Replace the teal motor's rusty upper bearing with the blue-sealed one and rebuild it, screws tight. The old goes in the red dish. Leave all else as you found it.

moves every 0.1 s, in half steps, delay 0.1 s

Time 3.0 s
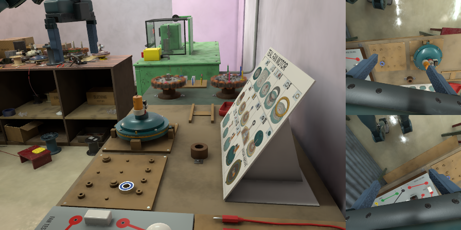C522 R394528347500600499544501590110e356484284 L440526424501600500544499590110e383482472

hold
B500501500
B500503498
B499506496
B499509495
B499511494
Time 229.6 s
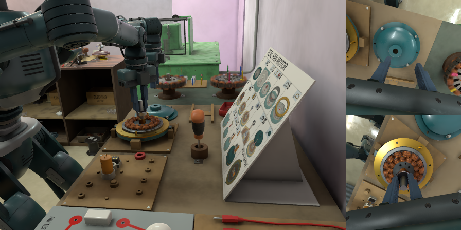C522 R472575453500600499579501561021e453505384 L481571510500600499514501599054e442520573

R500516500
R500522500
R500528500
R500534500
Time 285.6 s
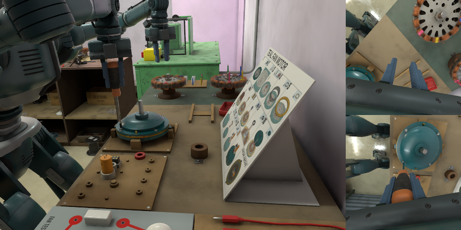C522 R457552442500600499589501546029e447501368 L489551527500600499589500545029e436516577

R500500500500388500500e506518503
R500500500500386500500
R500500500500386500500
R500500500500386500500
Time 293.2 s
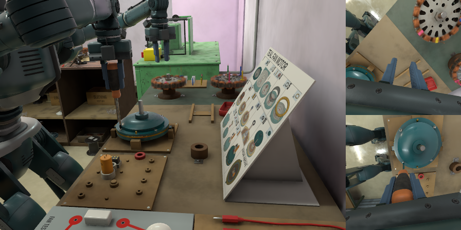C522 R457553442500600499598500479029e447500368 L489551527500600499589500545029e436517577

R501504501500616500500
R501504501500616500500
R500506500500616500500
R500506500501618499500e489470503
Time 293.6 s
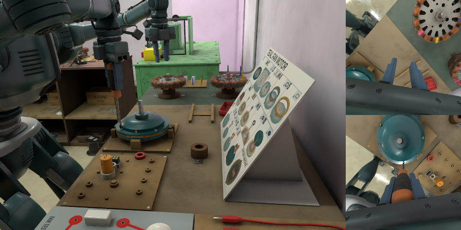C522 R457553442499600499550500413029e445495368 L488551527500600499589500545029e436517577

R500506500500616497500
R501506501500616500500
R503506500500616500500
R501506499500616500500
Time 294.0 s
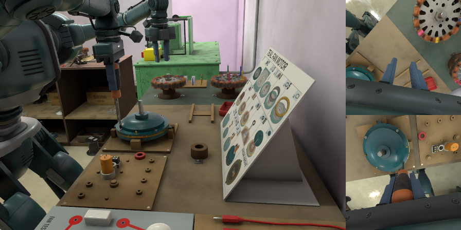C522 R457553442500600499459499409029e443489369 L488551527500600499589500545029e436517577

R500504500500616497500
R500502500499606499500e483464512
R501498499499562499500
R501494499500504500500
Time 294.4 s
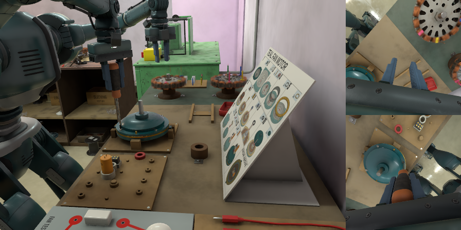C522 R457553442500600499416499446029e440483371 L488551528500600499589500545029e436517577

R501492499500446500500
R500496500500406500500
R501500501500390500500
R501500501500388500500
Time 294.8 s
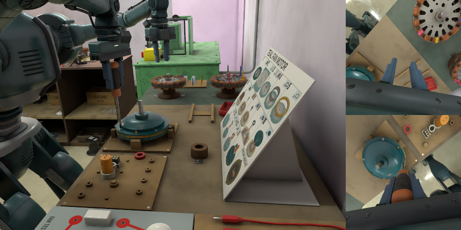C522 R457552442500600499459499409029e442488370 L489551527500600499589500545029e436517577

R500498500500388500500
R500500500500386500500
R500500500500386500500e510524495
R500500500500386500500
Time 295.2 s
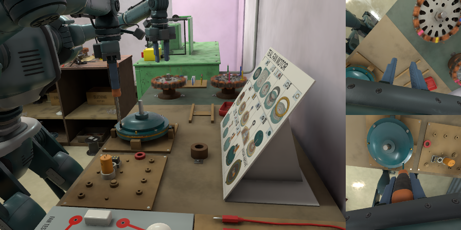C522 R457552442500600499540499408029e445494369 L489551527500600499589500545029e436517577

R499500499500388500500
R500500500500388500500
R500500500500386500500
R499500501500386500500
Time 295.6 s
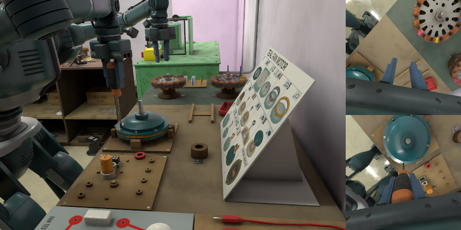C522 R457552441500600499595500468029e447500368 L489551527500600499589500545029e436517577

R499500501500386500500e506518500
R500500500500386500500
R500500500500388500500
R500500500499388501500
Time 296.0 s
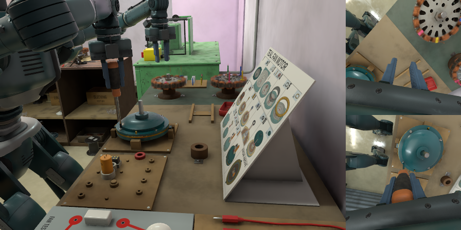C522 R457552442500600499587500549029e448504368 L489551527500600499589500545029e436517577

R500500500499386501500
R500500500500386500500
R500500500500388500500
R501500499500388500500
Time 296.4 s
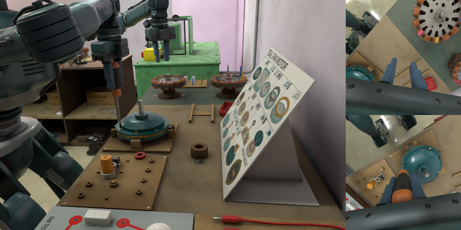C522 R457552442500600499522501598029e450509369 L489551527500600499589500545029e436517577

R500500500500386500500e503512503
R500500500500392500500e500500500
R500506500500422500500e496482496
R500510500500458500500
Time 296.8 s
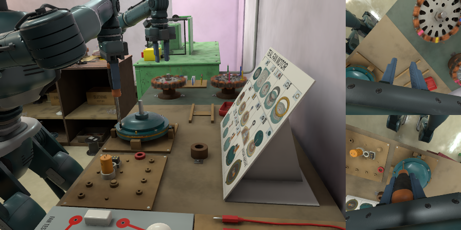C522 R457553442500600499451501587029e450509369 L489551527500600499589500545029e436517577

R500506500500482500500
R500504500
hold
hold
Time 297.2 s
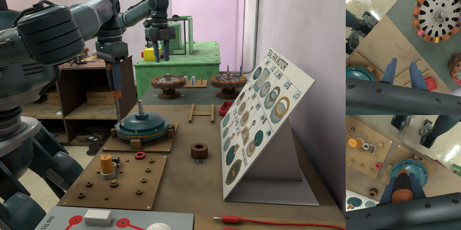C522 R457553442500600499444501583029e449509369 L489551527500600499589500545029e436517577

R500504500499548499500
R500504500499594499500
R500504500500614500500
R501504499500616500500e494480497
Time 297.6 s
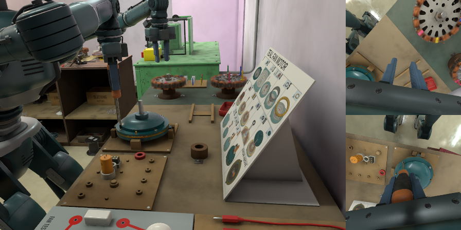C522 R457553442500600499494501600029e449507369 L488551527500600499589500545029e436517577

R500504500500616500500
R500504500500616500500
R500504500500616500500
R500504500500616500500e491474497
